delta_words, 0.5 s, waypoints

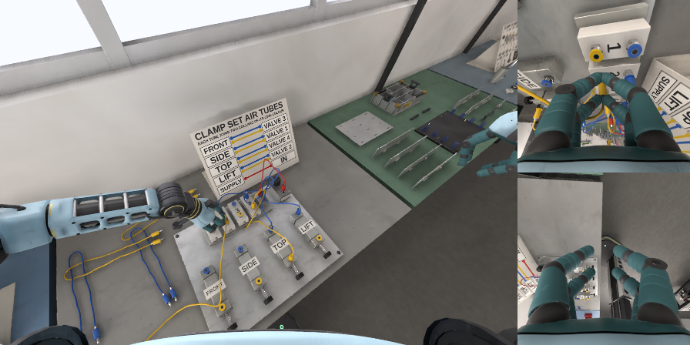R 538 379 324, -12 99 -8, 58 0 -82, 25, tips 19 -20 131, 19 21 131, -19 20 131, -19 -21 131. L -134 625 292, 36 91 20, -42 -3 91, 0, tips 19 3 132, 19 -8 133, -19 -9 132, -19 5 132. Base. Head -1 52. Camera 733, 0 79 62, 100 0 0

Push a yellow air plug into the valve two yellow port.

R right 0 tipaway 0 close 1i500500500r500500500 L down 9 near 1 tipaway 0 open 1t500491496i500513494m500513494r500489495 B500500500
